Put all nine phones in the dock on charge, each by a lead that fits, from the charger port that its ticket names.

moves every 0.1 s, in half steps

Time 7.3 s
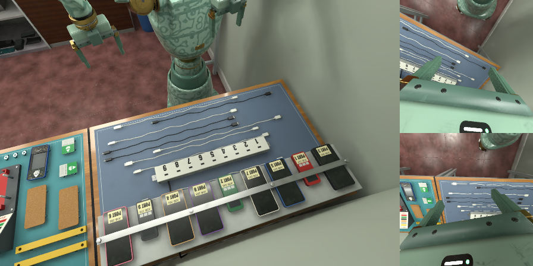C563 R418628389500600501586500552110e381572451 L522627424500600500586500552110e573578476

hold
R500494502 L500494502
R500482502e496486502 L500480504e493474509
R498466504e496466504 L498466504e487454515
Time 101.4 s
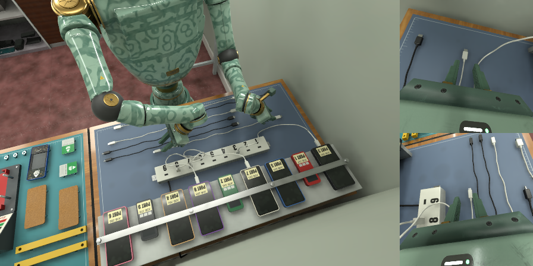C563 R457698338434571474464500593029e431624337 L578696373568571518526500403032e530668434

hold
hold
hold
R486514502500506500490 L519512507500498500491
R472528502500510500500 L536524513500496500500
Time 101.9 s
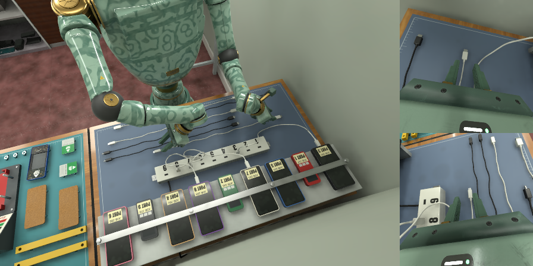C563 R456699338434571475465500594027e431625337 L579698373568571519526500403030e531668435

R470532501500510500500 L539528515500494500500
R478528500500506500500e478528504 L533528514
R485524499500504500500 L524526510498498499500
R489520499 L514522507498498499500
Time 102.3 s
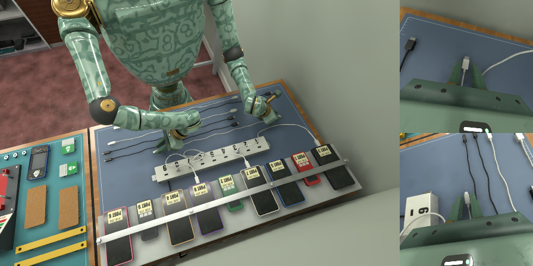C563 R451705338432571479471500596019e426631338 L587704376568571521529500404023e536667436

R494516499 L509518504
R497514501 L504516502
R500508500 L500508500
hold
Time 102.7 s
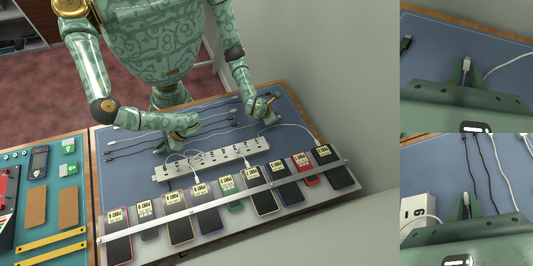C563 R450707338432570479471500596019e426632339 L588707377568570521530499405023e537667437

hold
R500504500
R500500500501500498481 L498502499501500503477
hold
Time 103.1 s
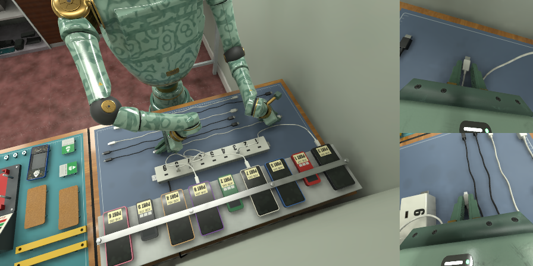C563 R450707338432570480471499596011e426632339 L588707376568571521530500405015e537667437

L500500500
hold
R500498500 L499498502500500500500
R502484501 L499484502
R504466502 L498466499
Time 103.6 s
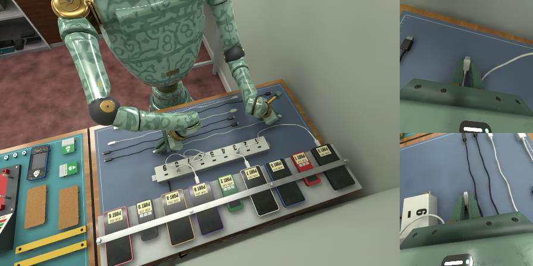C563 R451705338432571479471500596011e426631338 L588705376567571521530500405015e537667437

R503454504 L495454497
R504452502 L494454499
R502470501 L496470500
hold
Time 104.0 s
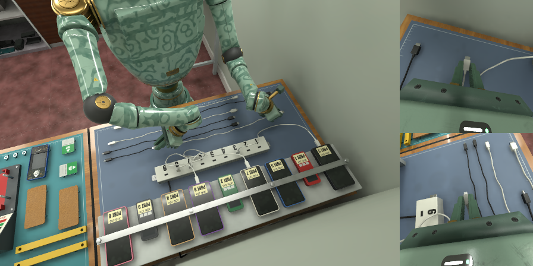C563 R451698338432571480471500596011e426624335 L587697376567571521530500404015e535667436

R500498500
hold
hold
Le524492505
Le545486509
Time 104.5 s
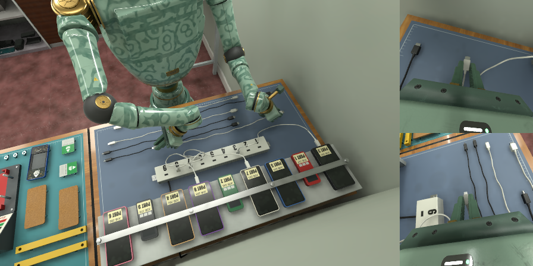C563 R451697338432571479471500596011e427623335 L587697376568570521530500405015e537667436

Le550482507
Le548480506
Le547478504
Le547476501
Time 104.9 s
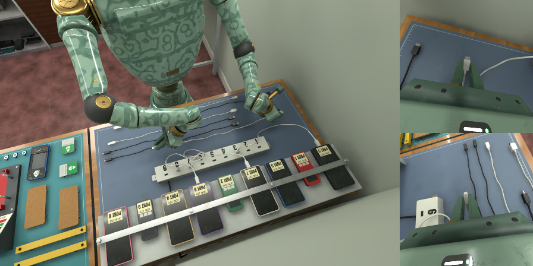C563 R451697338432571479471500596011e427624335 L587697376568570521530500405015e548663438

Le546472498
Le547468496
L500500500e546464494
Le544462493
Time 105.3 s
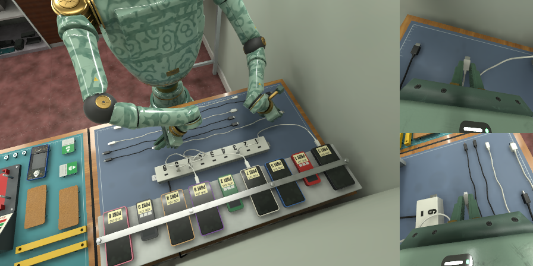C563 R451697338432571479471500596011e427623335 L587697376568570521530500405015e558656437

Le543458490
Le542454488
Le539452484
Le536450482
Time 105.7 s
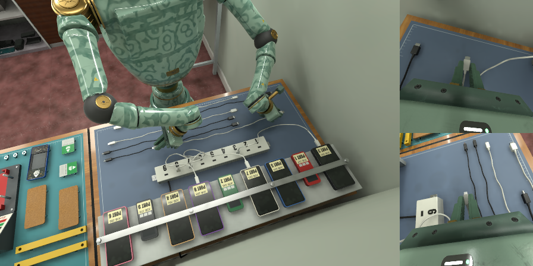C563 R451697338432571479471500596011e427624335 L587697376568570521530500405015e567646434

Le532448480
L499500502e527446478
R498498504 L496498504e524448479
R491494518500498500500 L482490518496496503500e523458494
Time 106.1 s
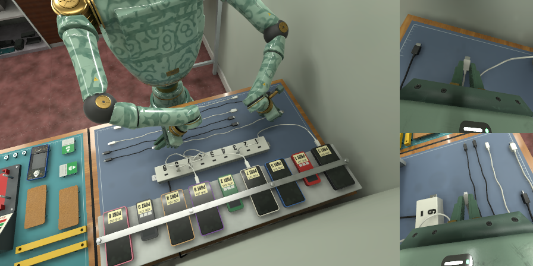C563 R451697339432571479470500596011e427623335 L586697377568571521530499405015e573635430

R481486529500494500500 L466484528492494507500e521474511
R479478519500486500500 L455476518487488509500
R479472501500482500500 L451472500482484509500
R480470486500478500500 L449470481479482512500
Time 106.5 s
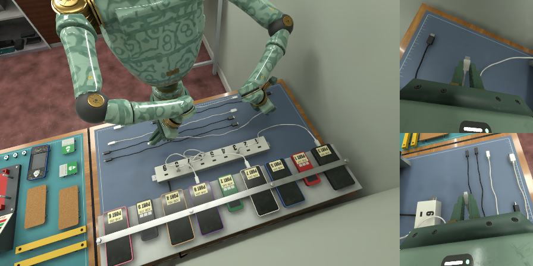C563 R447692341436571472460500592011e423619333 L576692379561577518539491408015e576630431

R482470482500476500500 L447468471475480514500
R483470480499474502500 L447466471472478515500
R484470479499472502500 L449466472473480513500
R484470479500472500500 L450468470475480514500
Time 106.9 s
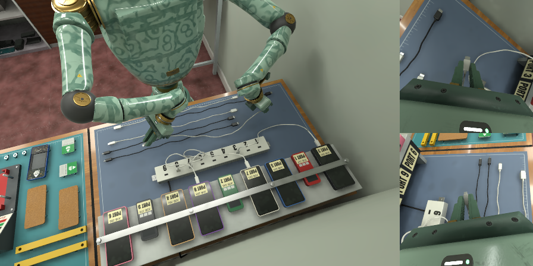C563 R443686336443571459442500581011e418614330 L565684373550586510554478419015e576627428

R483470476500472500500e469474491 L448472470474478516500
R481474475499472502500e466478492 L447478471473478513500
R481478475499472502500 L445484470473480513500
R480480472500472500500 L444488470475480514500
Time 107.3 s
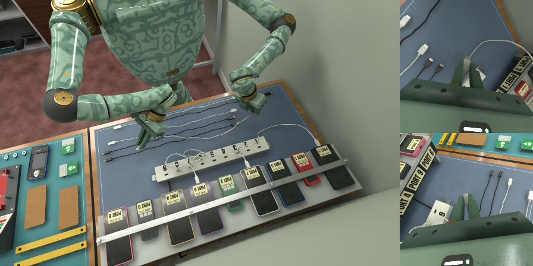C563 R439680330453571447426500567011e409611328 L553680366539592500569470434015e575625425

R479482470500472500500e445490497 L442492469475480514500
R478488469500472500500 L442496469472480515500
R477490466500472500500 L442498469472480515500e482524491
R477492466500472500500 L442498469473480513500e476532490
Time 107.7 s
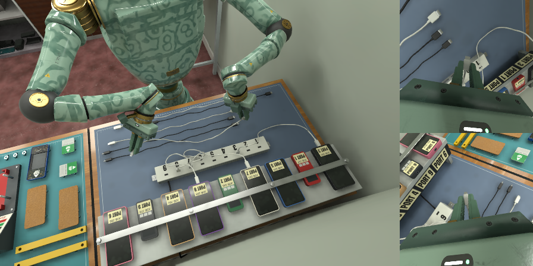C563 R435678323465571439413500549011e394611329 L541679359530594487582467453015e572628422

R475492465497472501500 L440498468473480513500e476530490
R474492467497472501500 L442498469473480513500e477524488
R476492468500472500500e422504526 L442496469473480513500e477522488
R477492466500472500500e423498529 L442496469472480515500
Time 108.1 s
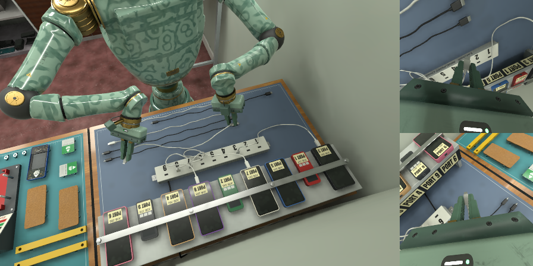C563 R429676315479571433405500530011e377613334 L528679351524593472591469473015e566634419

R477490466500470500500 L443496467472478515500
R478490469500470500500 L443496467473480513500
R478492469500472500500 L442496469473480513500
R479492467498472499500 L444496470473480513500
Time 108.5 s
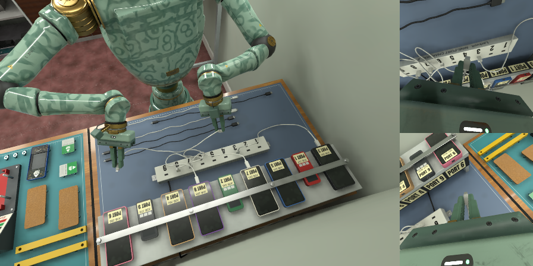C563 R425675308494571430400500509011e363609340 L515678344520588457597476494015e560639415

R479492467498470499500 L445496468472480515500
R479494470500470500500 L444496470472480515500
R482496469500472500500 L446496469473480513500
R488500465500474500500 L451500469475480514500
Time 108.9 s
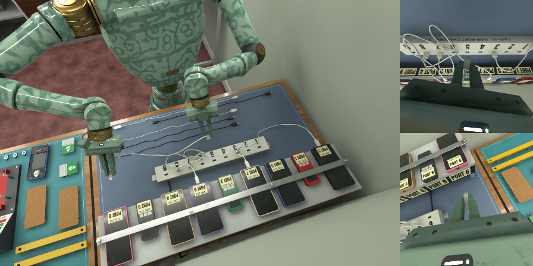C563 R421674301509571430401500488011e351605348 L503677337518580443598487514015e551645413

R493504465500476500500 L461506467476482512500
R496508462500480500500 L471516465477484511500
R502512461500482500500 L479526465479486510500e477510493
R506518456500488500500 L494540463487490507500e484502492
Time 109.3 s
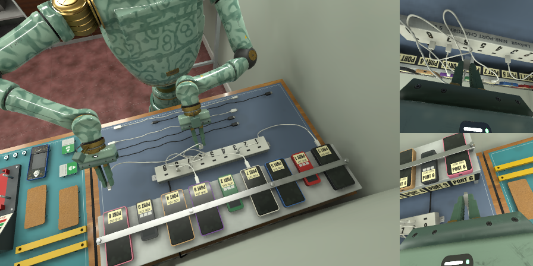C563 R421676292519571432404500473011e349604350 L497682329520572434596498527015e543649411

R511520456500494500500 L506548461494494504500e488500492
R509514473 L508534475496498503500e496498496
hold
hold
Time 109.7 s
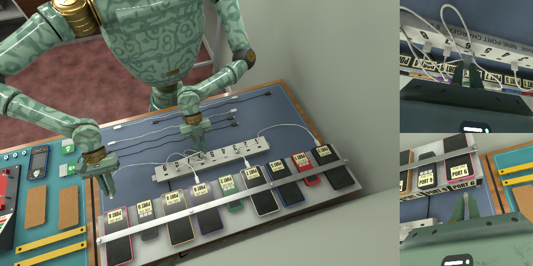C563 R422679287520571432404500472011e352605348 L498688324520571432596501529015e542648410

hold
hold
R511500483 L503510486
R518500469501500498500 L503518472
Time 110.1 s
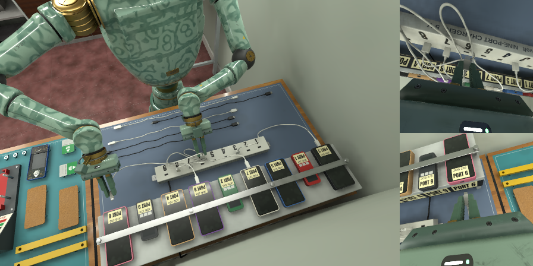C563 R423679285520571432404500472011e353605347 L498689322520571432596500529015e541648409

R517502466 L502520474
R514500471 L501520485
R509498478 L500518496
R505498485 L500514500
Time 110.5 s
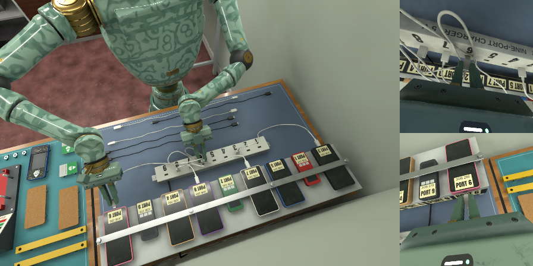C563 R426679279521571433404501472011e357605343 L498693319520571432596500529015e539648408

R504502493 L499508497
R503502495 L502506496
R504502488498500499500 L502512496
R504502484 L501516498502500501500
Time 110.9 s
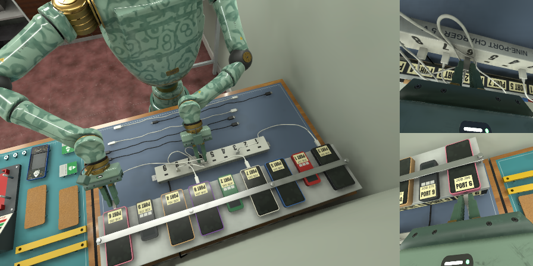C563 R426679278521571432404501472011e358606343 L498694319520570432596500528015e538648408

R504502484498500499500 L501516498
L501514498504500502500
hold
hold
R504502482496500500500 L502520496
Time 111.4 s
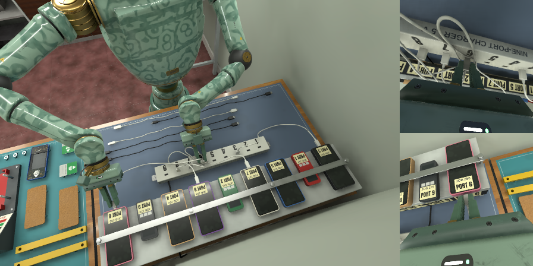C563 R426679278521571432404501472011e358606343 L498694319520570432596501529015e538648408

R506502479 L502524496505500503500
R508502475496500498500 L502530496
R507504472495500497500 L502534496
R508504475 L502526496506500501500
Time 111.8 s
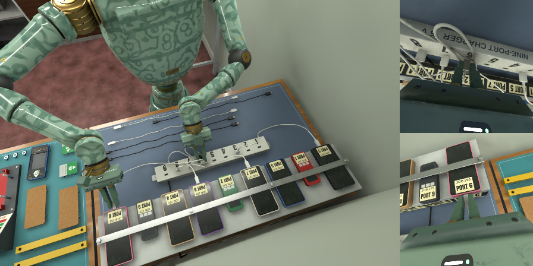C563 R427679277521569431404501472011e359606342 L498696319520570431596501529015e538649408

hold
hold
R503500490500500500500 L501512498504500502500
R499500502502500501500 L500500500502500501500e507496499
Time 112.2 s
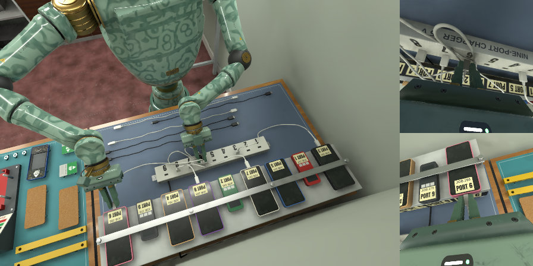C563 R427679277521570432404501472011e358606342 L498696319520570432596501529015e538649408

R500500504502500501500 L502496501
L502496501
hold
hold
R500500504500500500514 L502496501498500499514
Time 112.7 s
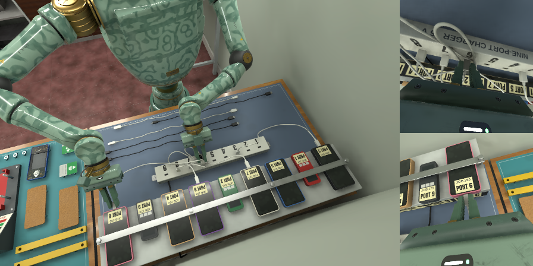C563 R427679277521570432404501472011e358606343 L498696319520571433596501529015e539648408

hold
hold
R500498500
R496486513500500500503e494488504 L495484515502502501503
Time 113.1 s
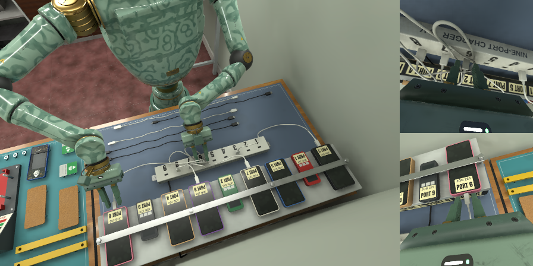C563 R427679277521570432404501472025e358606343 L499695319520570432596501529029e539648408

R488466537 L486456542503502499500
R485458553500504500500 L484440555506504496500
R486470551500512500500 L487444549513508493500
R487482543500516500500 L492454534516512490500e506488492
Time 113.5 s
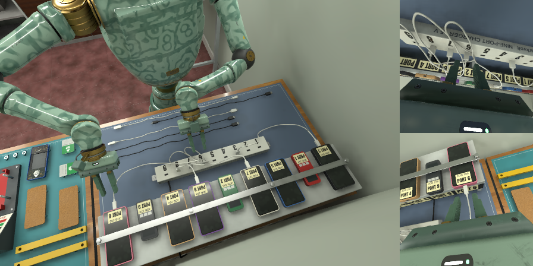C563 R424672287518570431403501475028e352603347 L495684329519573435597497525032e542649410

R487490538502518501500 L494460521521516488500
R489496535500522500500 L495464520524518488500
R489502530500526500500 L496466516527520487500
R491504527500528500500 L499474515528520485500
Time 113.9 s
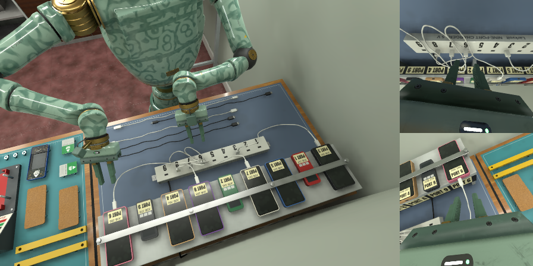C563 R421671295507570429400501492028e352604347 L494676333518582446598485510032e542645406

R492508525500530500500 L506480514528520485500
R490510524500530500500 L512486517527520487500
R489510526500530500500 L515492519527520487500
R489512526500528500500 L519500521527522487500
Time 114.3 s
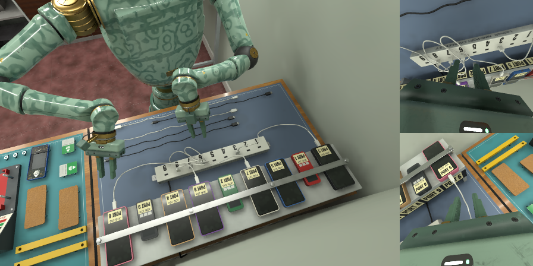C563 R419673300491571430401501514028e357606343 L497673337520590460596475490032e542640403

R490512524500528500500 L521506521527522487500
R488512523502530501500 L525508522528520485500
R489510521502530501500 L527508522528520485500
R490512524500530500500e531508482 L525510522527520487500
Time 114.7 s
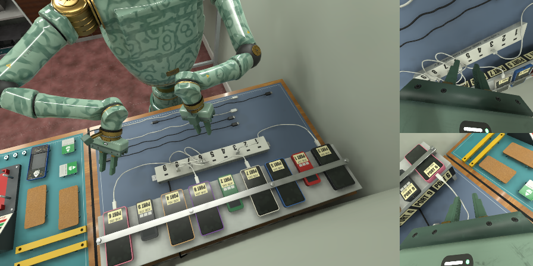C563 R416676305476571434406501535028e362609340 L502675341524594476590469469032e543637401

R490512524500530500500 L525510522527520487500
R488510523500530500500 L524510523527520487500
R488512523500530500500 L524510523527520487500
R488512523500530500500 L525512522528520485500e508464484
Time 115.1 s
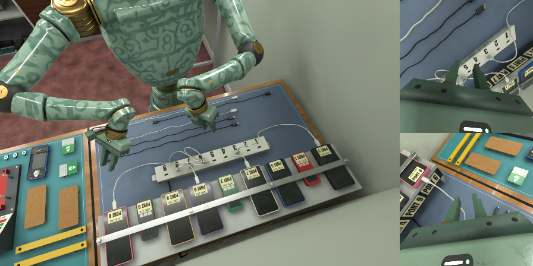C563 R414679310461571441417501555028e368611337 L507677346531595491580469449032e544633399

R488512523500530500500 L525512522528520485500e507460481
R490512524500528500500 L525510522527520487500e504462482
R490512524502528501500 L525510522527520487500e500470487
R490512524502530501500 L525510522527520487500e495476488
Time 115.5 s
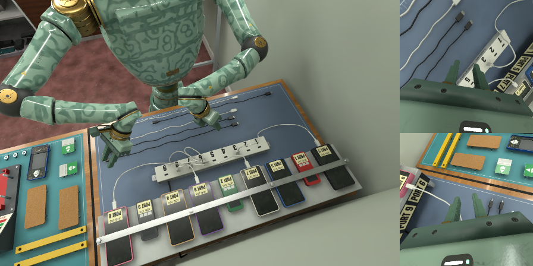C563 R411682315449571451431500572028e374612335 L513680351541591505567473431032e545625396

R491514522500530500500 L523510521527520487500e493476487
R492516521500530500500 L521512520527522487500e489476486
R493518519500530500500 L521514520527522487500e487478485
R493520519500528500500 L520516519527520487500e482488487
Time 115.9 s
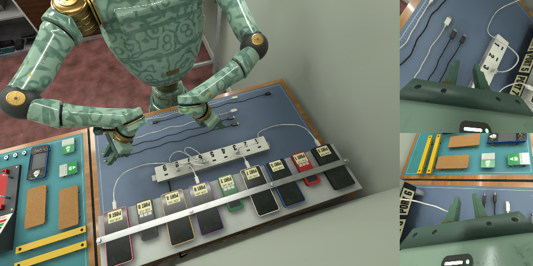C563 R409685319439571464449500586028e379613333 L518683355552584515552483416032e543620393

R493522519500526500500 L519520516527520487500e477494488
R491524518500526500500 L517526515524518488500e475504492
R493528519500524500500 L516532517521518488500
R493534519500518500500 L518538518519516489500
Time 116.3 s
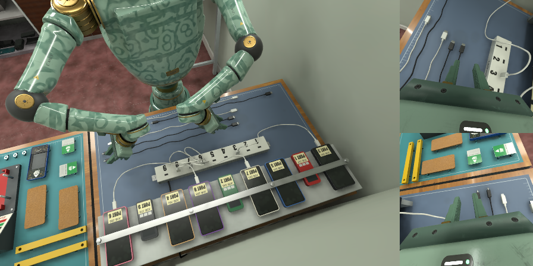C563 R408691323433570476467501594028e382615332 L522689359563575522538495408032e538622391

R491540522501512498500 L521546520513510491500
R490534520501506498500 L519538516507506495500
R495516511500502500500 L509518509
hold
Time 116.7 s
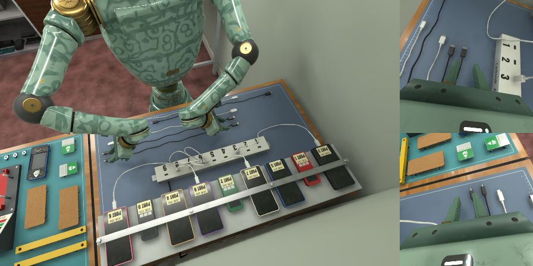C563 R406697327432571481473500596028e383619333 L525697362567570523533500406032e537627393

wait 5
L500498500
hold
hold
hold
R488514505500500500491 L519510512500502500491
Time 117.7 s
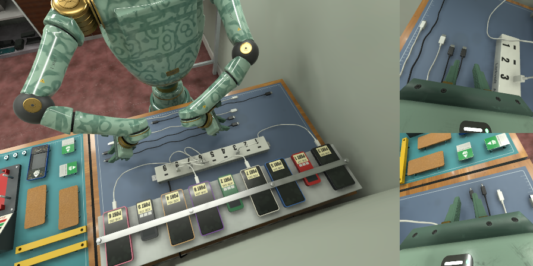C563 R406697327432571481473500596028e383619333 L525696361567571523533500406032e537627393

R475528510 L538522523500504500500
R473532509500498500500 L542528528502504501500
R479528507 L538528526500504500500
R485524504 L529526517500504500500
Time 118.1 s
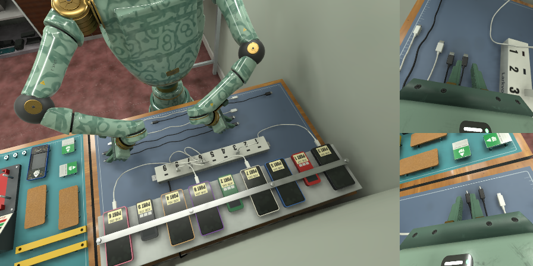C563 R401704328432571480472500596019e380622336 L534702366568570521530500405023e545631398

R491520500 L519524512
R496518500 L511520505e504522513
R497514501 L504518502
R499506502
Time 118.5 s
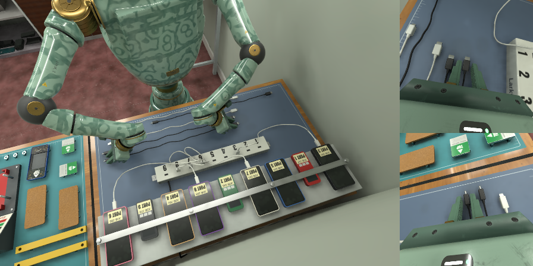C563 R400707328432571480472500596019e379625336 L537707368568571521529500404022e546635401

hold
hold
R499504502 L500502500
R499500502501500498481 L500500500499500502478
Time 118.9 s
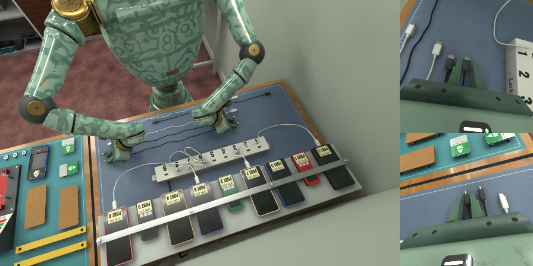C563 R400707328432570480472500596017e380625336 L536707368568570521529500404018e546635401

hold
R500500500500500500500
hold
R500498500 L499496502
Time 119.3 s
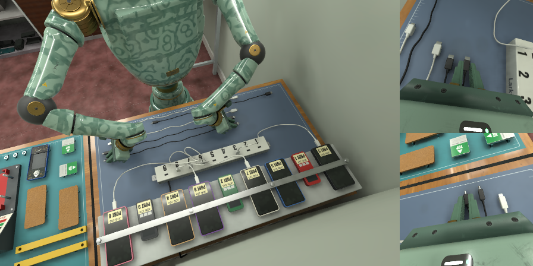C563 R400707329432570480472500596011e379625336 L536706368568571521529500404015e546635401

R500484500 L499482502
R502466501 L498466499
R505454503 L496456498
R505454503 L494454499
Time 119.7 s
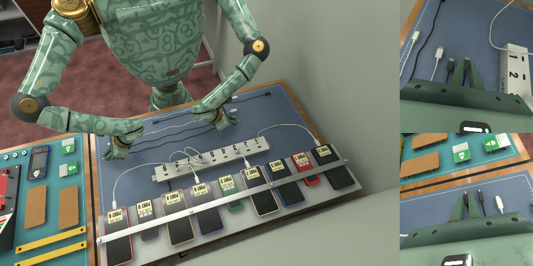C563 R400700329432571480472500596011e378621335 L536699368567571520529500404015e549630400

R502470501 L496470500
hold
L500498500
hold
R504496502500498500500 L500496500
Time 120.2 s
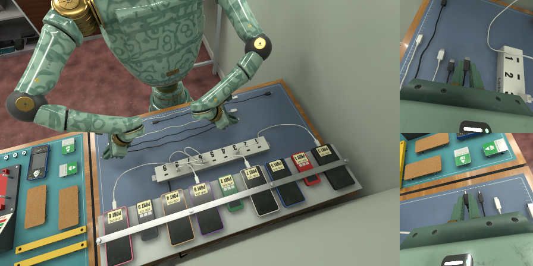C563 R400698329432571480472500596011e378618335 L536696368567571521529500404015e549627398

R518484500500492500500 L504484496491492504500
R533472496500486500500 L509472491482484509500
R538466496500480500500 L511470492478482513500
R538468496500476500500 L510472494475480514500
